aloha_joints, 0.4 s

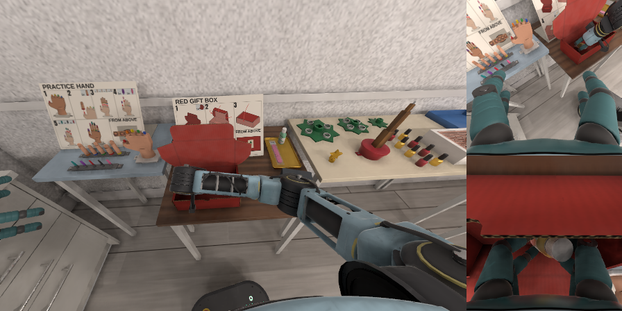R joints 53 6 -74 87 25 -94 -9, 504 28 39, 46 -9 -88, 18 98 0, 11, tips 19 -14 130, 19 14 130, -19 15 130, -19 -18 130. L joints -16 48 55 124 -83 91 -128, 397 384 281, 62 -49 -61, -70 -70 -14, 112, tips 19 66 131, 19 -66 131, -19 -66 131, -19 66 131. Torso joints 684. Base. Head -15 46. Camera 127 -19 586, 68 -18 -72, -26 -97 0
[-0.285, 0.845, 0.951, 2.165, -1.451, 1.582, -2.231, 1.00, 0.019, 0.066, 0.131, 0.019, -0.066, 0.131, -0.019, -0.066, 0.131, -0.019, 0.066, 0.131, 0.925, 0.108, -1.298, 1.523, 0.429, -1.632, -0.158, 0.10, 0.019, -0.014, 0.130, 0.019, 0.014, 0.130, -0.019, 0.015, 0.130, -0.019, -0.018, 0.130, 0.684, 0.000, 0.000, 0.000, -0.258, 0.798]

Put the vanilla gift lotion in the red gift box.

[-0.282, 0.850, 0.948, 2.161, -1.451, 1.580, -2.228, 1.00, 0.019, 0.066, 0.131, 0.019, -0.066, 0.131, -0.019, -0.066, 0.131, -0.019, 0.066, 0.131, 0.916, 0.114, -1.295, 1.510, 0.436, -1.611, -0.161, 0.07, 0.018, -0.013, 0.130, 0.019, 0.013, 0.130, -0.019, 0.013, 0.130, -0.019, -0.016, 0.130, 0.683, 0.000, 0.000, 0.001, -0.257, 0.798]
